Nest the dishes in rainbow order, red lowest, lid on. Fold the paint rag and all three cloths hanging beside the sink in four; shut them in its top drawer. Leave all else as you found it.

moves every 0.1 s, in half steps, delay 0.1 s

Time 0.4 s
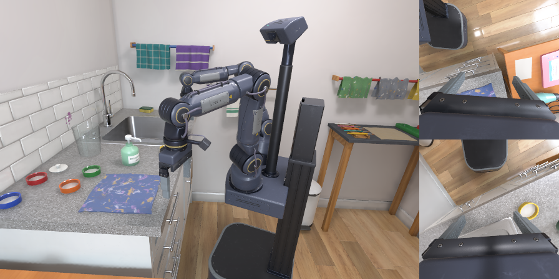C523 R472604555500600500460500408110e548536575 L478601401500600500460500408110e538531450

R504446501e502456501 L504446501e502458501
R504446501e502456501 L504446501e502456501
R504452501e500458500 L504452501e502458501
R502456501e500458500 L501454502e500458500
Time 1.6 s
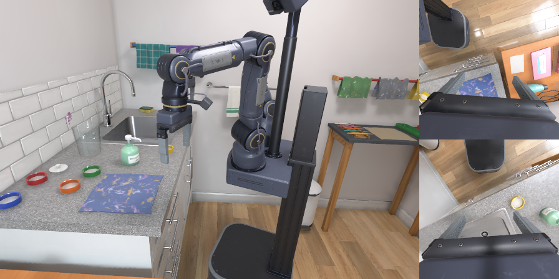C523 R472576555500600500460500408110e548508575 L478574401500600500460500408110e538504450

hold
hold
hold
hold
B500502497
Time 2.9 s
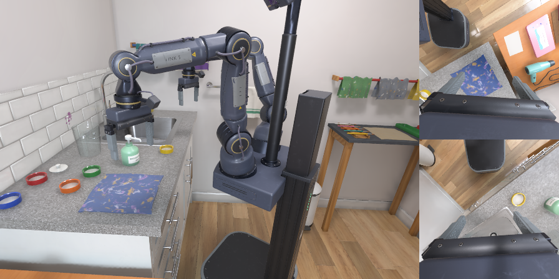C523 R476576553500600500439500421110e553507556 L443574401500600500439500420110e516502436

B495556431
B495552436
B496546443
B497535456
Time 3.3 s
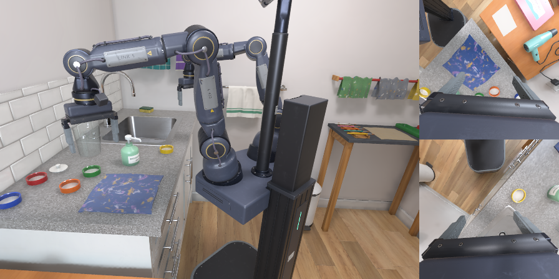C523 R477576550500600500424500435110e554507537 L415574408500600500425500434110e493502427

B497525470
B498514483
hold
hold
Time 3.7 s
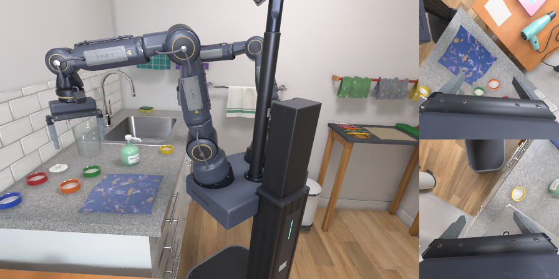C523 R477576549500600500420500441110e553507528 L405574412500600500420500440110e482502425

hold
hold
hold
hold
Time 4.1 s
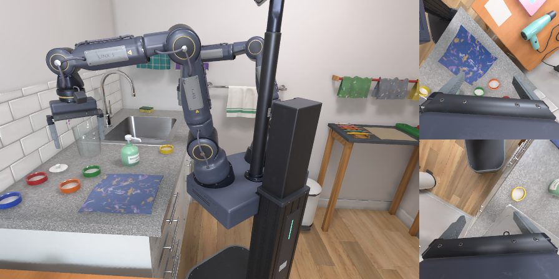C523 R477576549500600500420500441110e552507528 L405574412500600500420500440110e481502425

hold
R508498502 L499502504499496502500
R512498503 L493510509501492502500
R517500507 L488518513503486503500
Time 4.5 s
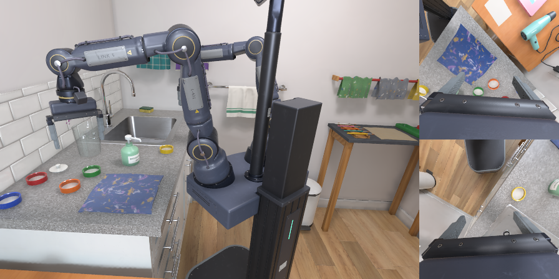C523 R478576549500600500420500441110e553507528 L404574413500600500421500439110e481502425

R522500510 L481524517503482505495
R529498516 L472534525504476507500
R532498519 L468540531504470509493
R540498522 L466544532506466510500
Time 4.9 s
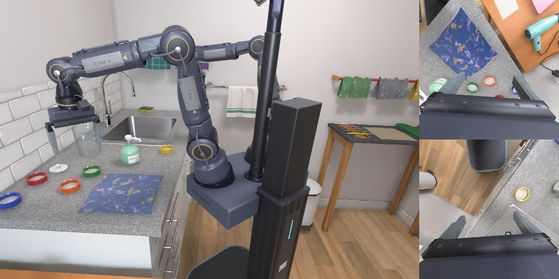C523 R482576552500600500420500441110e556506529 L399581417496600502431499427110e477503425

R545498523 L464544533506466510500
R549498526 L464544533506468510497
R552500529 L464544531504468509495
R554500530 L464544531506468510500
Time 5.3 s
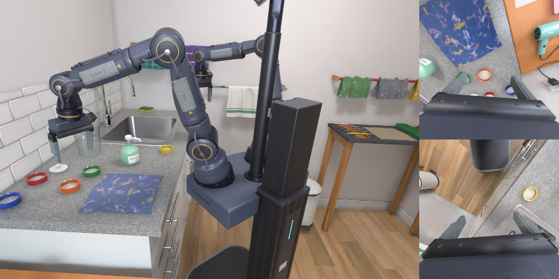C523 R491576557500600500420500441110e563505530 L390591425488599504452498412098e471505425

R554498530 L464544533505466512497
R553498527 L464542531505466512500
R554498530 L464544531506468510500
R550498529 L465550529504470509500
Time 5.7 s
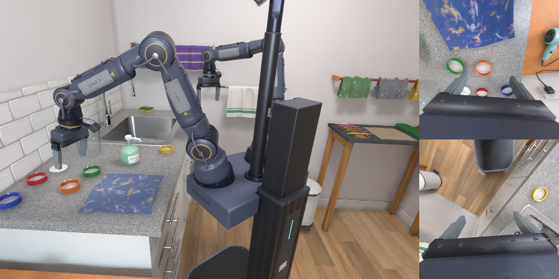C523 R502576564500600500420500440110e571504530 L381601431480598503475498403095e464507427

R547500526 L465554529504472509497
R540500522 L468558524504478507500
R534498518 L474558518503486505500
R529498515 L483552510501492502500
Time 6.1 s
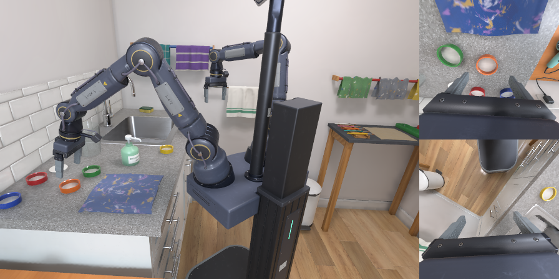C523 R511576569500600500420500440110e577503530 L374614437475597501494500400092e454511429

R526500512 L488544505
R519498507 L493532502
R513498506 L496520501
L500508500
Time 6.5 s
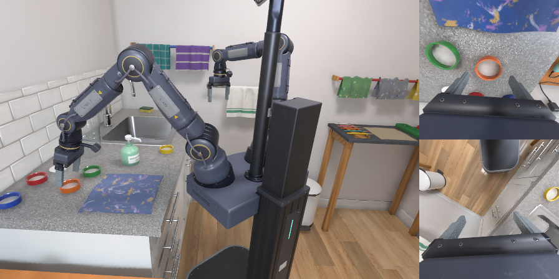C523 R515576572500600500420500441110e580503529 L371623439474597501496500400092e447516431

hold
L502498501
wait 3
R504498499 L504496499
R507498498
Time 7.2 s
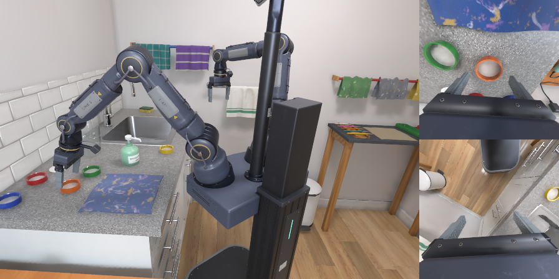C523 R516576572500600500420500441110e580503529 L370623439474597501496500400092e446517432

L504496499
hold
hold
hold
L502506501500500500497
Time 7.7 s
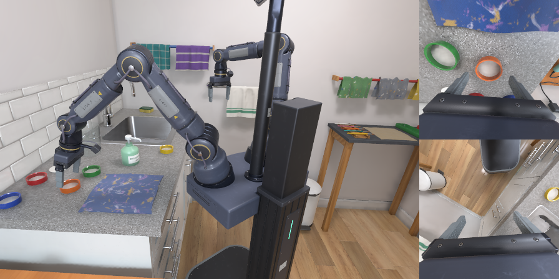C523 R516576572500600500420500441110e580503529 L371623439474597501496500400092e446516432

L502516501500500500496
L500528500
L500534500
L502532501
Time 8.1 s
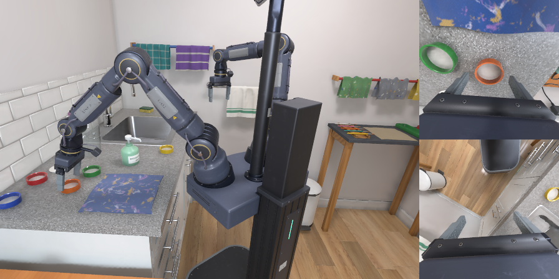C523 R516576572500600500420500441110e580503529 L371628439474597501496500400092e444518432

L502522501
L502510501
hold
L502498499500500500496
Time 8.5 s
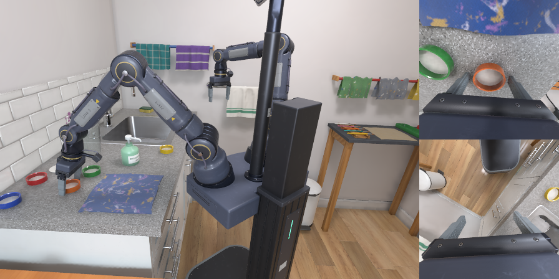C523 R516576572500600500420500441110e580503529 L370632439474597501496500400088e441520433

hold
L502496499500500500496
hold
L502498501500502500496
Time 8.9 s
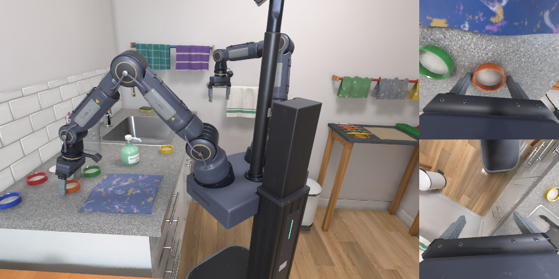C523 R516576572500600500420500441110e580503529 L370632439475597501496500400080e441520433

hold
L502498499500500500496
hold
L502496501500500500496
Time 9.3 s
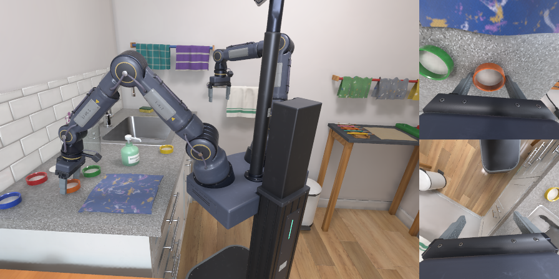C523 R516576572500600500420500441110e580503529 L370632439475597501496500400072e441520433

L502498501
L502498501499500502496
hold
hold
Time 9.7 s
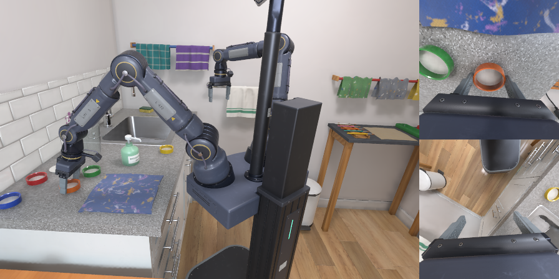C523 R516576572500600500420500441110e580503529 L370632439474597501495500400069e441520433

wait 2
L502490499
L502480499
L502464499
L500454500
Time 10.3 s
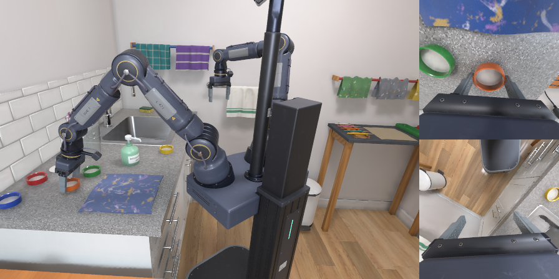C523 R516576572500600500420500441110e580503529 L370630439474597501496500400069e442519433

L491450504
L477456508
L459470513
L443484517
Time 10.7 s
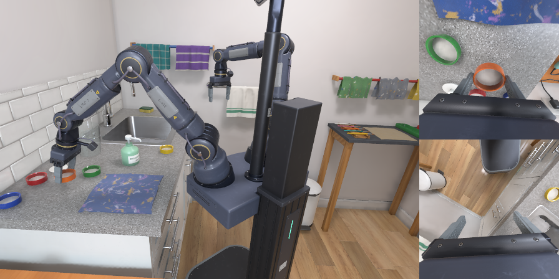C523 R516576572500600500420500441110e580503529 L367620440474597501496500400069e445517432

L434492521
L432494520
L429496522
L429496522
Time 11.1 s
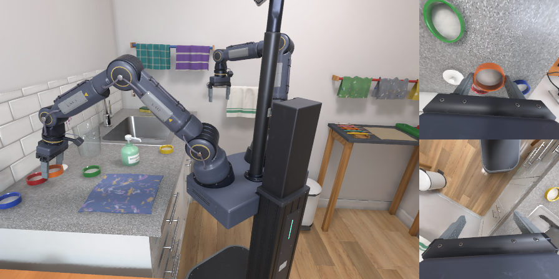C523 R516576572500600500420500441110e580503529 L352619444475597501496500400069e437524436

L430496520
L434496519
L448500516
L461504514
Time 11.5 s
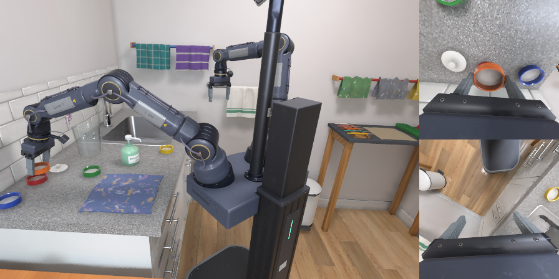C523 R516576572500600500420500441110e580503529 L337619449475597501496500400069e427535440

L475510507
L486516504
L496518501
L500516500
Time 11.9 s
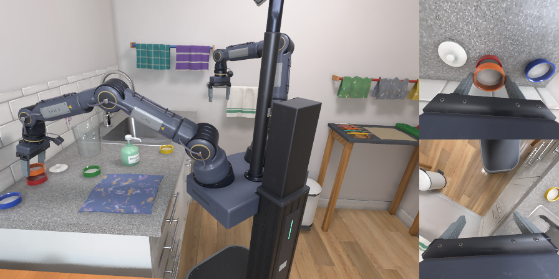C523 R516576572500600500420500441110e581503529 L332622450474597501495500400069e422543442

L502508501
hold
hold
hold
L504500499
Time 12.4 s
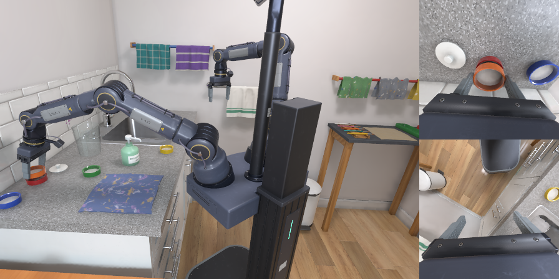C523 R516576572500600500420500441110e581503529 L332624450474597501496500400069e422544442

L504506499
L502506499
L502504499
L504502499
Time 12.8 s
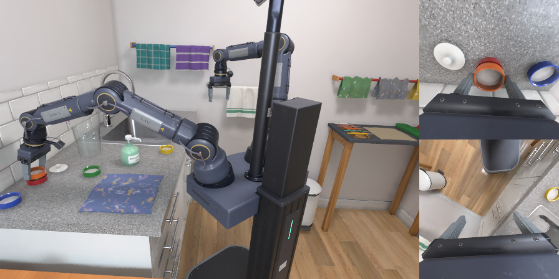C523 R516576572500600500420500441110e581503529 L332626450474597501496500400069e421545442

L504504499
L502504501
L502502501
hold
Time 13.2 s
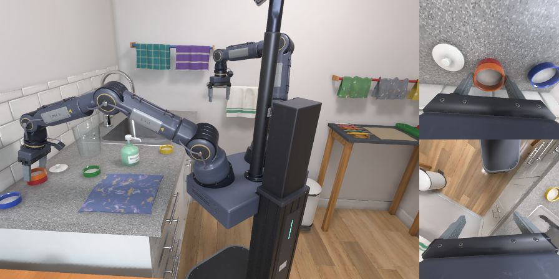C523 R516576572500600500420500441110e580503529 L332627450474597501496500400069e421545442

hold
L502498499500500500519
hold
hold
hold
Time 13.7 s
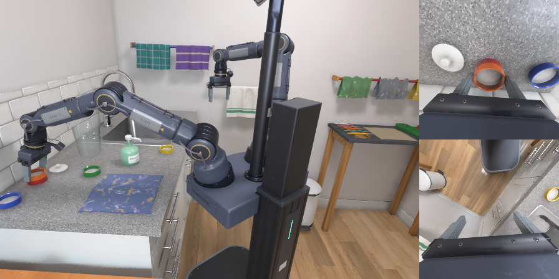C523 R516576572500600500420500441110e581503529 L332627450474597501496500400077e421546442

hold
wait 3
L504488501500500500496
L504476501
L504462499
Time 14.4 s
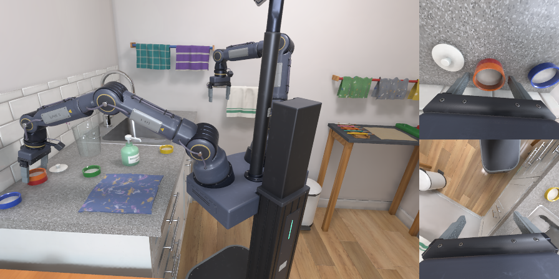C523 R516576572500600500420500441110e580503529 L332627450474597501496500400088e421545442

L506452500500500500510
L523444508502500501503
L543444516
L568450525500500500500e550430493
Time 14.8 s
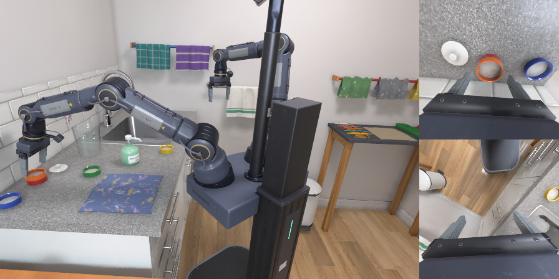C523 R516576572500600500420500441110e581503529 L333618451474597501496500400085e424540442

L584456534e560424494
L593458539
L593458537
R502500501 L594460535
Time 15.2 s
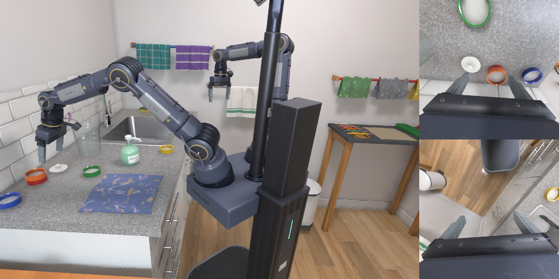C523 R516576572500600500420500441110e580503529 L350608458474597501496500400090e437524441

L594460535
L593458537
L593458539
L591460538
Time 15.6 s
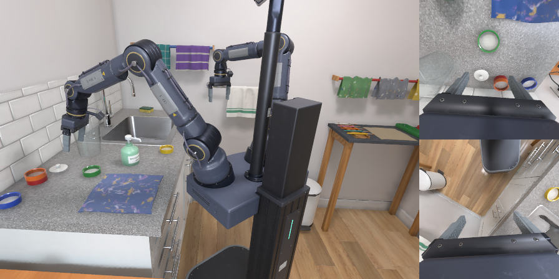C523 R516576572500600500420500441110e580503529 L369600466474596502496500400090e452512438

L592462541
L594466543501504498500
L593472547501506498500
L590478550500508500500
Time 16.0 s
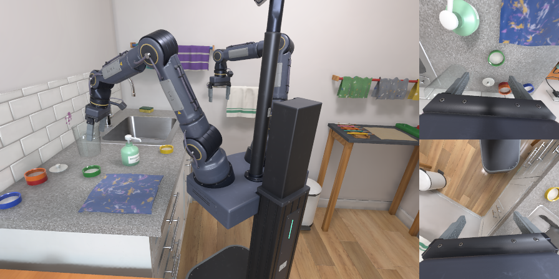C523 R516576572500600500420500441110e580503529 L388592475474597502495500400090e464506433

L588484556500510500500
L585490560500512500500
L586496562501514498500
L585500566501516498500
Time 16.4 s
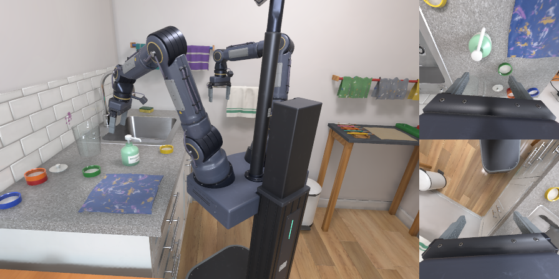C523 R516576572500600500420500441110e580503529 L406589487474596503488500401090e470504429

L581502567500516500500
L584504570500516500500
L580506569500516500500
L581510567501518498500
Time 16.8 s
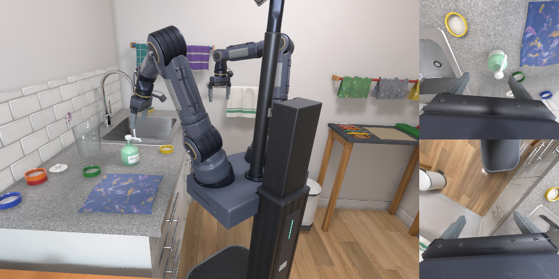C523 R516576572500600500420500441110e580503529 L424589502474596506476500403090e469504431

L578514564501516498500
L567528557500514500500
L555544549500510500500
L539562538502506499500
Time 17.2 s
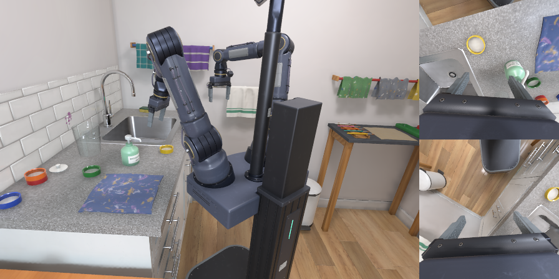C523 R516576572500600500420500441110e580503529 L440593516476597509465500406090e466505440

L529576531502504499500
L521584523
L514582516500502500500e476520564
L509570511e478520554
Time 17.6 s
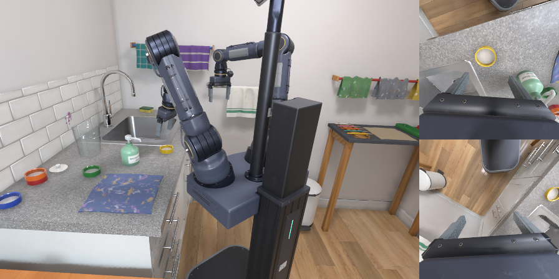C523 R516576572500600500420500441110e580503529 L446609523476597510462500407090e462507453

L507554510e485518544
L507538506
L505524504
L504510501
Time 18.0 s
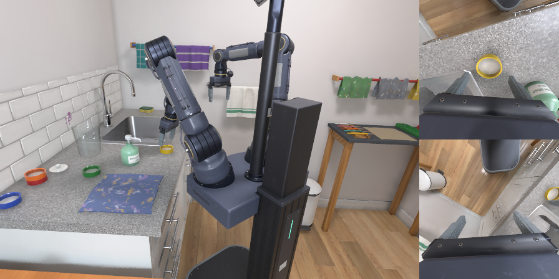C523 R516576572500600500420500441110e580503529 L448621525476597510462500408090e459511463

hold
hold
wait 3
L499500498
hold
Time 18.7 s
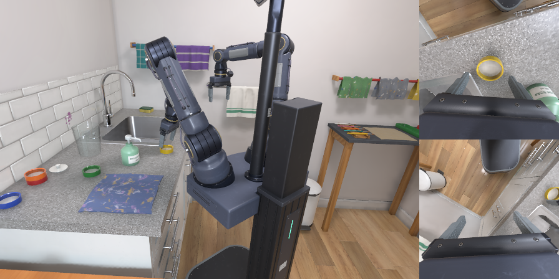C523 R516576572500600500420500441110e580503529 L448623526476597510462500408090e458511464

hold
L501498498
hold
L501500498
L501508498
L501516498500500500496
L501528498
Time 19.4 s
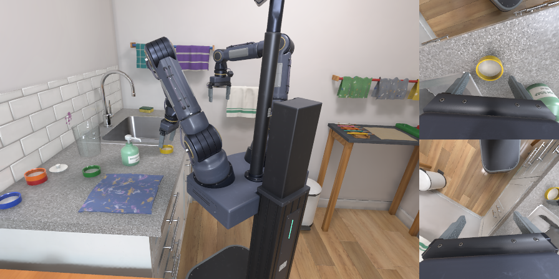C523 R516576572500600500420500441110e580503529 L448624526476597510462500408090e458511464

L501536498
L501532498
L501522498
L502510499
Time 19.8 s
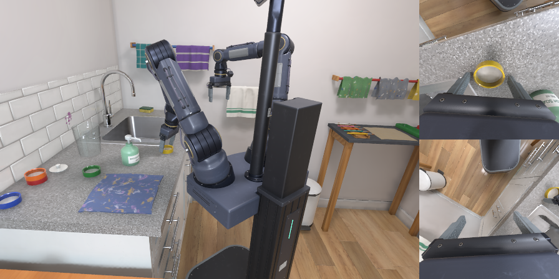C523 R516576572500600500420500441110e580503529 L448630526477597510462500408086e457514469

L502502499
L501500498502500501497
L501498498502500501496
L501498498500500500500
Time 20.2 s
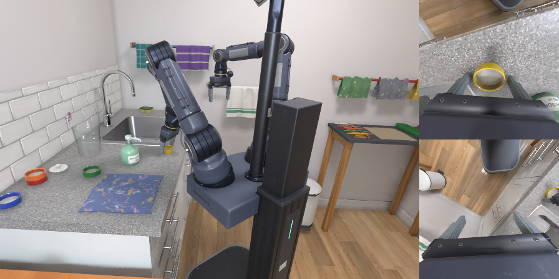C523 R516576572500600500420500441110e580503529 L448632526476597510462501408086e457514471

hold
L501500498500500500496
hold
L502498499500500500496
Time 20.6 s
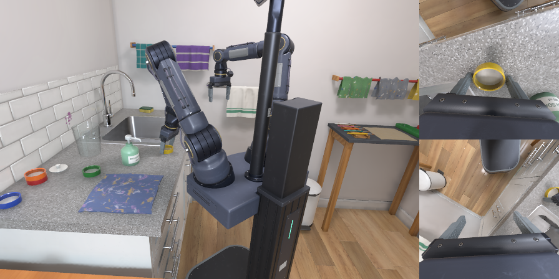C523 R516576572500600500420500441110e580503529 L448632526477597510462501408078e457514471

hold
L501498498500500500496
hold
L501500498500500500496
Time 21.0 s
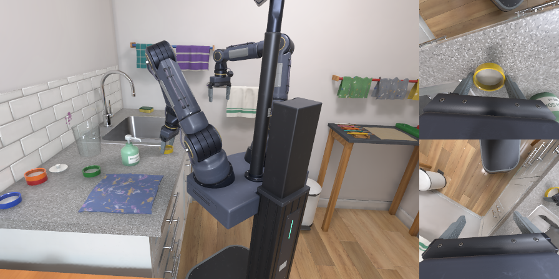C523 R516576572500600500420500441110e580503529 L448632526477597510462500408070e457514471

hold
L501500498500500500496
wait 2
L501490498
L499480496
L498464493
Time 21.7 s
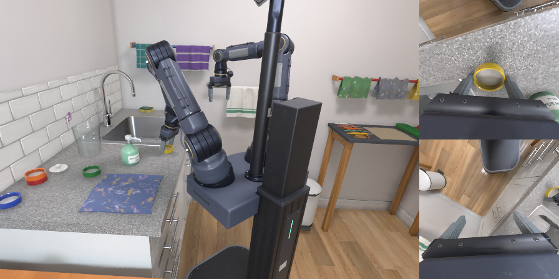C523 R516576572500600500420500441110e580503529 L448631525477597510462500408070e457514470

L496450491
L496432491
L495420488
L494408486
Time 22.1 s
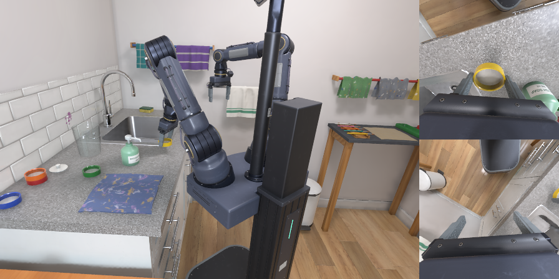C523 R516576572500600500420500441110e580503529 L447619524477597510462501408070e459510461

L490404483
L487408480500498500500
L481414478
L473428470500494500500
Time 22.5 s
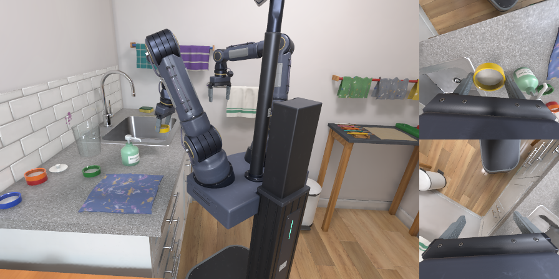C523 R516576572500600500420500441110e580503529 L444599520477597510462501407070e463506447

L463442460500492500500
L449458452500490500500
L441470446499488502500
L434482440499486502500
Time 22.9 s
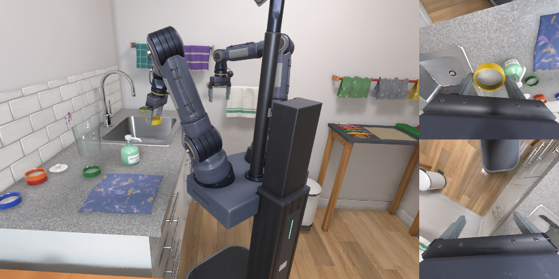C523 R516576572500600500420500441110e580503529 L437589513476597509467501406070e467504436

L427490434500484500500
L425494433500484500500
L425496433500484500500
L425496433499484502500
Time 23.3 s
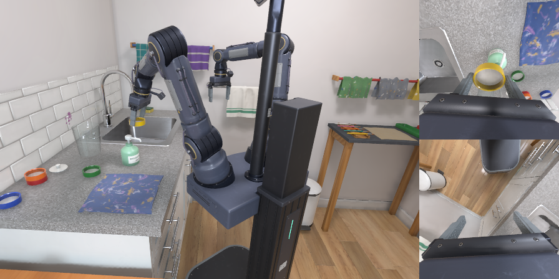C523 R516576572500600500420500441110e580503529 L419586498476597506479501402070e470504430

L425498435498484501500
L422500436498486501500
L423504441500488500500
L420508444500490500500
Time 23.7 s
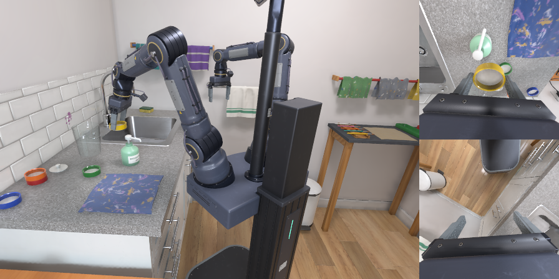C523 R516576572500600500420500441110e580503529 L403587484475597503490500401070e470504429

L419512448499492502500
L420518452499494502500
L419522456
L416526458500498500500
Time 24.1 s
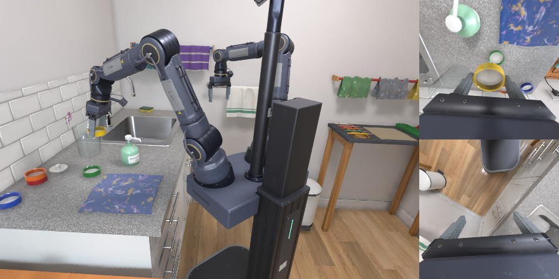C523 R516576572500600500420500441110e580503529 L385590473475597501495500400070e464506433

L415528461
L413528461
L415528463
L413530461e435546511
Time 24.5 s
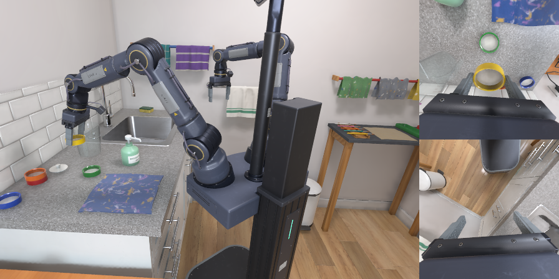C523 R516576572500600500420500441110e580503529 L366596464476597501496500400070e452512439

L413530463
L415530463
L418528466501500502500
L424526468
